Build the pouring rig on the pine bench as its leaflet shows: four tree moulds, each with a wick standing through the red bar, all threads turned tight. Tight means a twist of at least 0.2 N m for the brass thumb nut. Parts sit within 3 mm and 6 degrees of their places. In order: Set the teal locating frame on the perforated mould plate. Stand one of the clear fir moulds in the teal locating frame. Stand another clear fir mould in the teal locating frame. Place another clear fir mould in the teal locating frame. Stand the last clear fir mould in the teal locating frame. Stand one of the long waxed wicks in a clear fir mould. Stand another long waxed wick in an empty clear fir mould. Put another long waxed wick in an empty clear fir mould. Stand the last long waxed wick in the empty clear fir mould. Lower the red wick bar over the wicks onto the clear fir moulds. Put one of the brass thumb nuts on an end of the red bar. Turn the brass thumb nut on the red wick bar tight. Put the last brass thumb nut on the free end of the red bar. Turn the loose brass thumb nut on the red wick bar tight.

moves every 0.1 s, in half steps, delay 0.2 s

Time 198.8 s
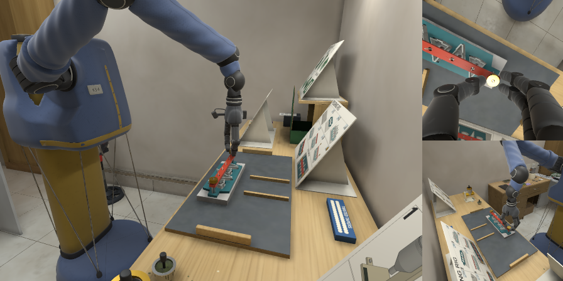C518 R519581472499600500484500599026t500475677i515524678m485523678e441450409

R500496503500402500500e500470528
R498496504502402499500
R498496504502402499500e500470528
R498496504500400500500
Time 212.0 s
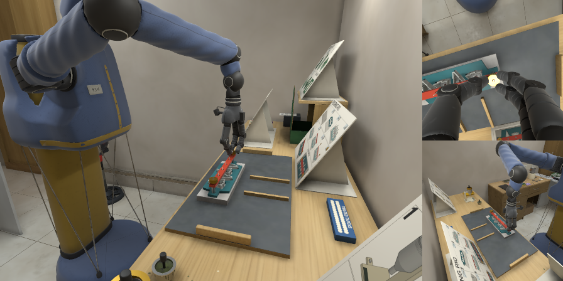C518 R519581471500600500569500573014t500481676i515517678m485517678e442470399

R499498506500594500500
R499500506500588500500e504512502
R499500506500570500500e501478510
R499498506500546500500e499468511
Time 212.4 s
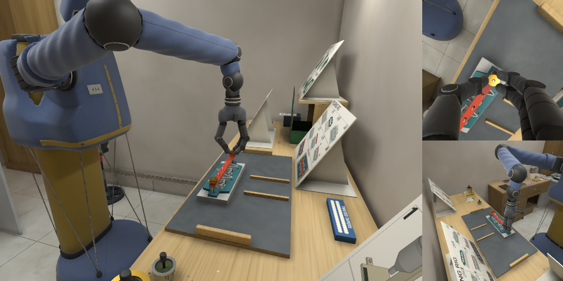C518 R518581472500600500600500510014t500481676i515517678m485517678e442476398

R499500506500522500500
hold
hold
R498500504500496500500t500509497i500494498m500495498e498492501
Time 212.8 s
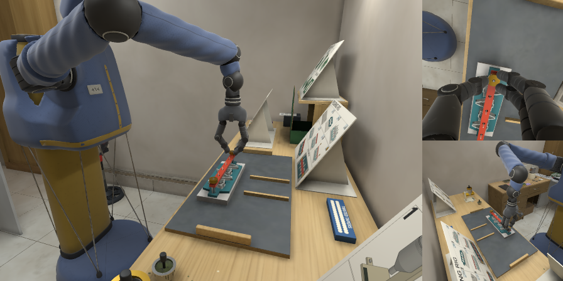C518 R518581472500600500598500480014t500481676i515517678m485517678e442471399

R498498504500490500500t500504499i500498499m500498499e498478507
R500498503500474500500t500499500i500501500m500501500e497466513
R500496503502456499500t500498500i500501500m500502500
R500496503502432499500t500497500i500503500m500503500e496476508
